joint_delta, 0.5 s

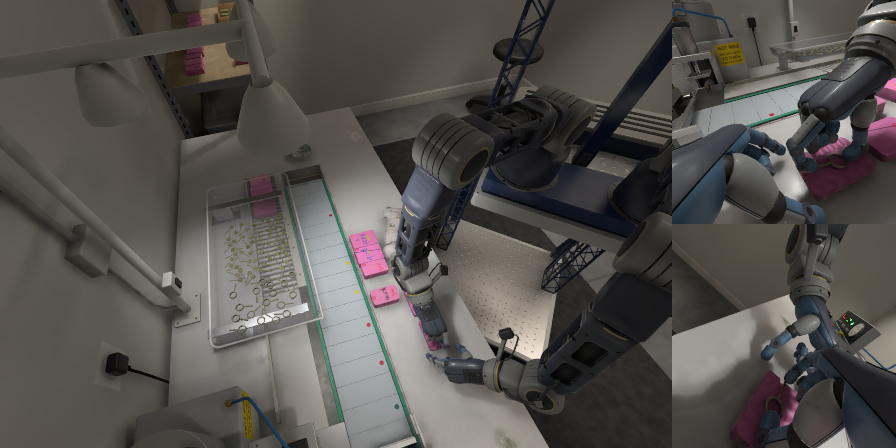R joints 26 70 0 109 -80 -49 13, 626 -175 15, 3 26 -96, 71 67 20, 24, tips 14 15 90, 14 65 92, 5 37 54, -8 35 48. L joints -16 77 -4 85 -84 -52 78, 661 -146 21, -46 -46 -76, -71 71 0, 45, tips 13 0 105, 12 -79 106, 5 -37 62, -8 -34 55. Torso joints 622. Camera 966 -239 839, -51 -33 -79, -49 87 -5

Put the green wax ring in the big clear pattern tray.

R489512484455388472538485t500509498i501489496m500500500r500500500 L500500500500500500500501t500501500i500500500m500500500r500500500
